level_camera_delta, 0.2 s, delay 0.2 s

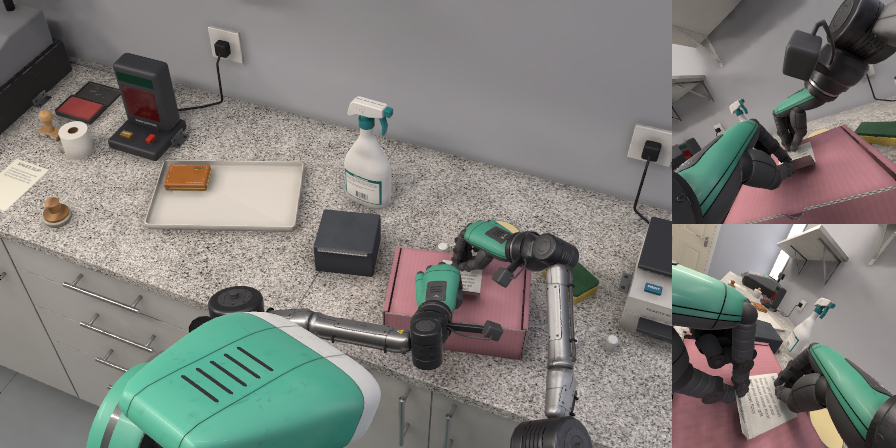R 182 1190 1040, -34 92 19, -58 -37 73, 0, tips 15 42 123, 21 52 126, 4 50 125, -12 51 122, -28 53 109. L 166 1174 964, 29 80 53, -1 55 -83, 0, tips 16 -39 124, 17 -50 125, 6 -45 63, -10 -43 56, -22 -42 51. Base. Camera 1295, -3 72 70, 100 5 0

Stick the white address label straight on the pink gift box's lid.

R499505500499500500500t500502499i500497500m500499500r500500500l500500500 L500500501500500500500t500501500i500499500r500500500l501500500 B500500500
